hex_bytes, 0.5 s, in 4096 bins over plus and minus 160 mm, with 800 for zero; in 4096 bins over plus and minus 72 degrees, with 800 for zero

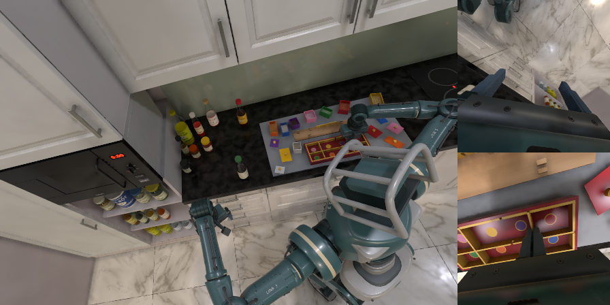R 385 1071 695, 0 100 0, 99 0 13, 2. L -240 914 264, 0 100 0, -81 0 -58, 110. Base. Camera 1118, -18 82 54, 98 21 0

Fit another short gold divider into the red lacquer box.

8027FF84C800800800FF8800800800800800800000800800800
